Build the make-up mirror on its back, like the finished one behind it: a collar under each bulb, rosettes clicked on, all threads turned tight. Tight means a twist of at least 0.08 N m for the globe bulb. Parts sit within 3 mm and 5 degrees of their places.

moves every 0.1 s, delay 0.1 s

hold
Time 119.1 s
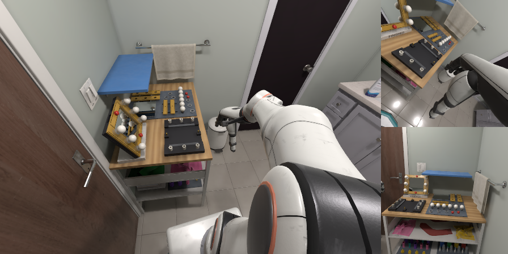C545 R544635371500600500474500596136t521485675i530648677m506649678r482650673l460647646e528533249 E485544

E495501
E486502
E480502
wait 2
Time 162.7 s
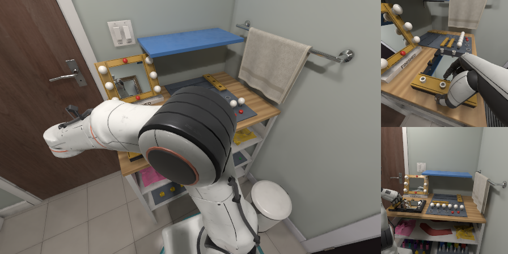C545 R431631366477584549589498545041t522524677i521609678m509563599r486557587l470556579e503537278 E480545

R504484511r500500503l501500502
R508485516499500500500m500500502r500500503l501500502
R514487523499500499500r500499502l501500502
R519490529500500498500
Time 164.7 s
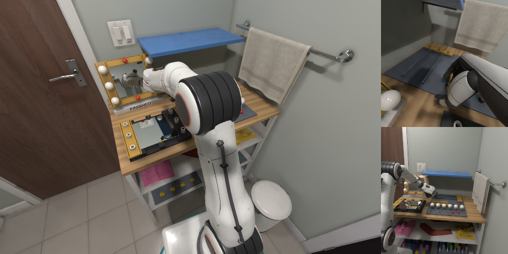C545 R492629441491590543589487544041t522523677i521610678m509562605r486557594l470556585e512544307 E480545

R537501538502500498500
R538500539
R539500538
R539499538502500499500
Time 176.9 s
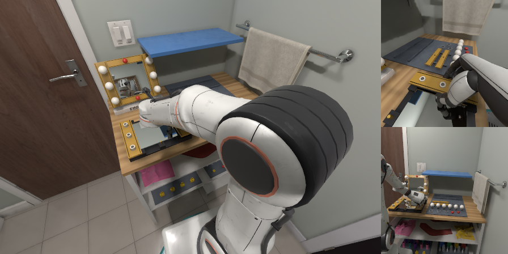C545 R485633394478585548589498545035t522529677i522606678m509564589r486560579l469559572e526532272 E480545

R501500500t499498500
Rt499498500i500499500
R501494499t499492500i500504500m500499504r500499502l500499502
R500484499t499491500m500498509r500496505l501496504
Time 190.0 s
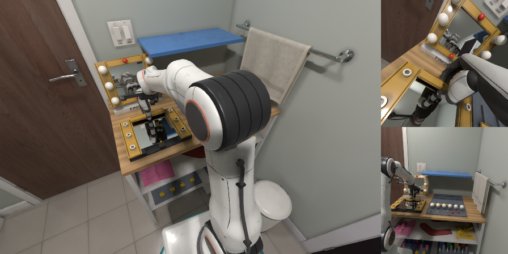C545 R446632404497600501455498589030t521539677i534590679m509591678r486561579l469559572e516536290 E480545

Rt500499500i500502500m500502500
Rt500498500i500503500m500503500
Rt500498500i500503500m500503500
Ri500503500r500499501l500499501
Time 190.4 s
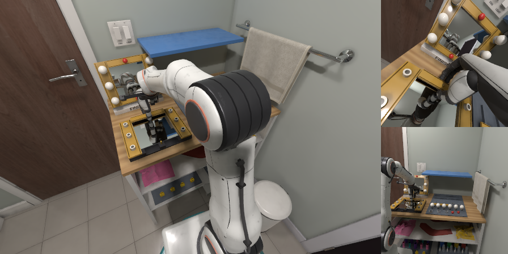C545 R446632404497600501455498589035t521537677i534593679m509594678r486561579l469559572e516536290 E480545

Rt500500499r500500505l501498505
Rr500498505l500498504
Rt500501500r500498509l501498508
R501496499t500498500i500503499m500503500r500498507l500499505
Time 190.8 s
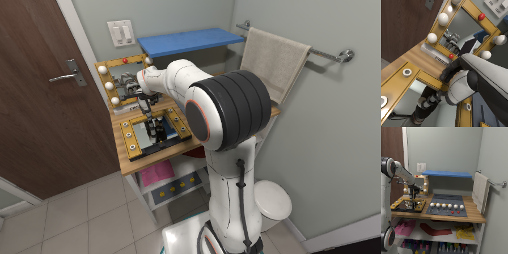C545 R446632404497600501455498589037t521537676i534595679m509595678r486560584l469557576e516536290 E480545

R501491499r500500505l501500504
R505486500r500500503l501500502
R510486501r500500503l501500502
R520487504l500500502
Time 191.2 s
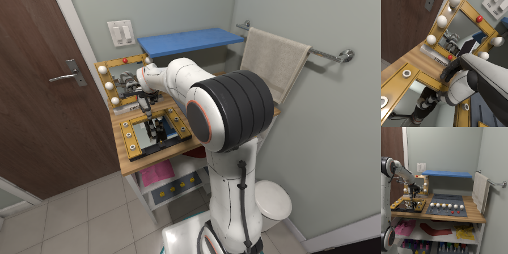C545 R447628404497600502455497589042t521535677i534598678m509598678r486558592l470556582e517536289 E480545

R530488508r500499502l500499502
R540489511
R548491513
R552493515500500499500
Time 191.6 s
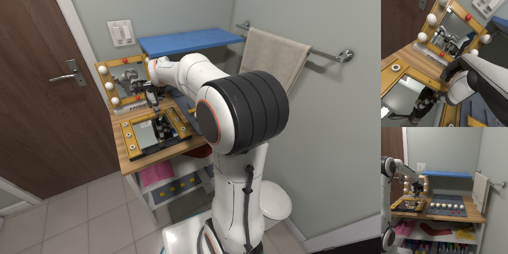C545 R461624408497600502455497589042t521535676i534598678m509598678r486557594l469555584e522535287 E480545

R553495516
R553498516500501499500
R553500517
R553502516
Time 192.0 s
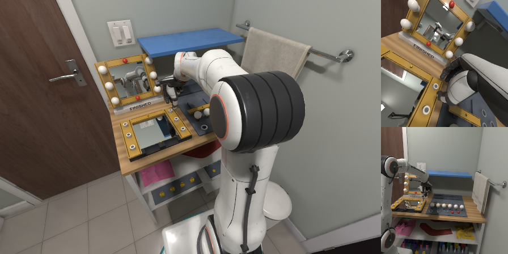C545 R481622414498600502455497589042t521535676i534598678m509598678r486557594l469555584e525535288 E480545

R553503516501500499500
R551503515
R547505513501500499500
R539507510
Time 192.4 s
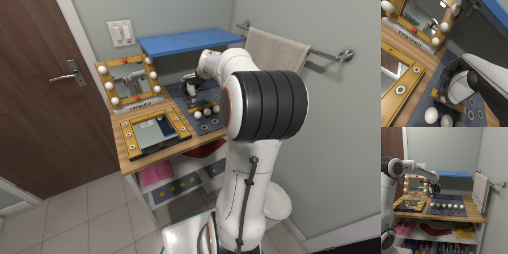C545 R504624422498600502455497589042t521535676i534598678m509598678r486557594l469555584e529536292 E480545

R530508506501500500500
R520508502
R512507500
R505505500
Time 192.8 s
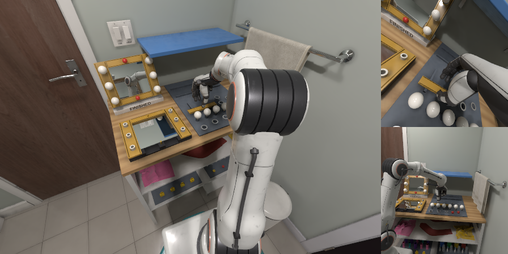C545 R517627425498600503455496589042t521535676i534598678m509598678r486557594l469555584e532537296 E480545

R502502500
hold
hold
R500499499
hold
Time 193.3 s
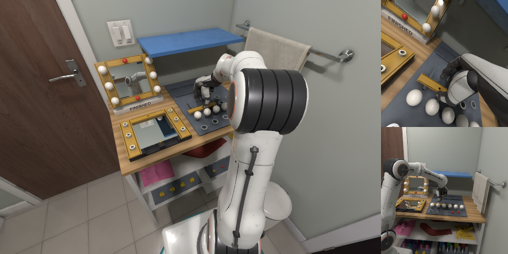C545 R519629425498600503455496589042t521535676i534598678m509598678r486557594l469555584e532537297 E480545

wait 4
R500499499
hold
hold
R502508500500499500500
R504515501
R503516501
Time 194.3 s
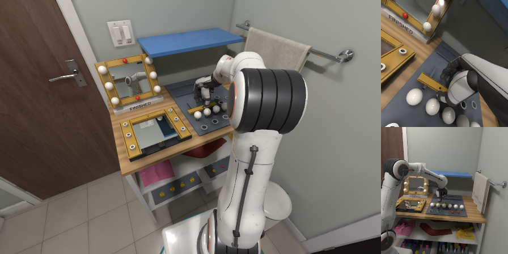C545 R519631425498600503454496589042t521535676i534598678m509598678r486557594l469555584e532538297 E480545

R501511500
R500509500
R500507500
R500504499
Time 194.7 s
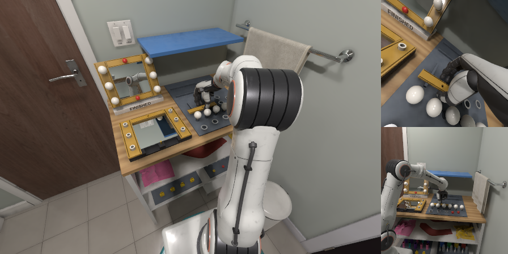C545 R520637426498600503454496589042t521535676i534598678m509598678r486557594l469555584e533539300 E480545

hold
hold
Rt500502500i500498500m500497500
Rt500505500i500493500m500495500
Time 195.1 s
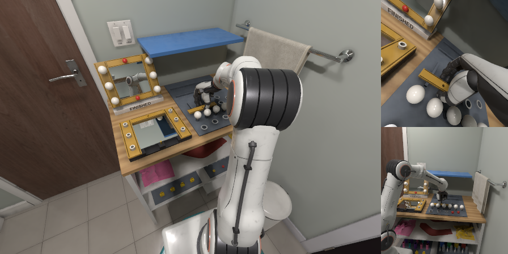C545 R520637426498600503454496589041t521535676i534598678m509598678r486557594l469555584e533539300 E480545

Ri500495500m500495500
Rt500504500i500496500m500495500
Rt500504500i500496500m500495500
Rt501504499i500498500m500498499r500500499
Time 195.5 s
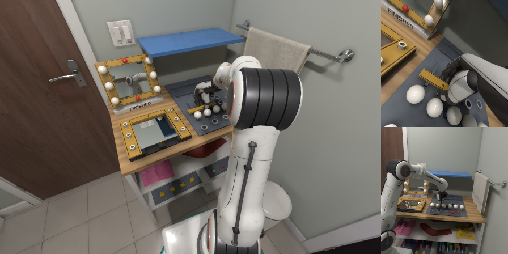C545 R520637426498600503455496589032t521539677i534593678m509592678r486557594l469555584e533539300 E480545

Rt501513496i499495498m499495497r500500496l501501497
Rt502523493i498491497m499491496l501501496
R500498499t502523493i498489497m499490496r500500496
R500494499i499488497m500489496r500500496l501501496
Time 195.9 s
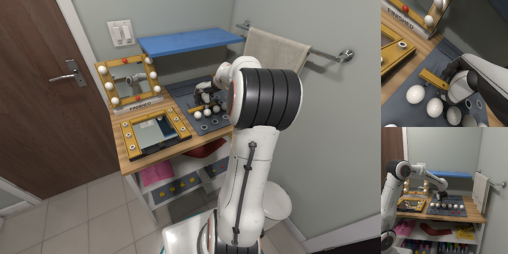C545 R520637426498600503455496589028t521542676i533592678m509592677r486557590l470556581e532539300 E480545

R499489500i499488497r500500496
R495486500501500500500r500501496l501501497
R491485499t502522494r500501496l500501497
R485482496501501499500
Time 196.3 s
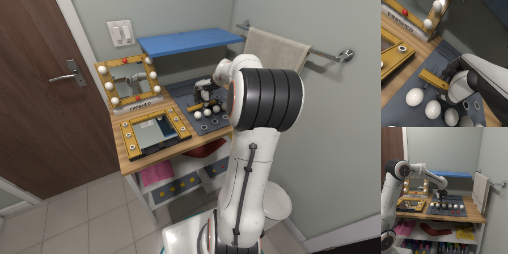C545 R518632426498600504455495589028t521542676i534591678m509591677r487558585l470558576e532538298 E480545

R479480491m499489496r499501496l500501497
R472479482
R468482472500500499500r499501497l500501498
R467485464500501498500
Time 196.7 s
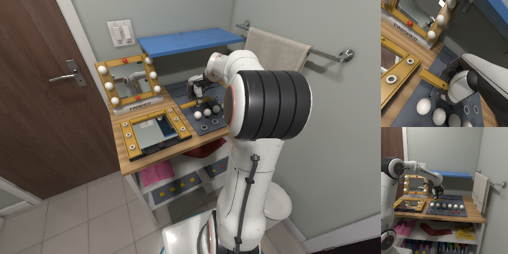C545 R508625421499600505456495589028t521542676i534591678m509591677r486558581l470559574e530536292 E480545

R468488460r500502498l500501499
R470492457499500499500
R471495454
R472496452
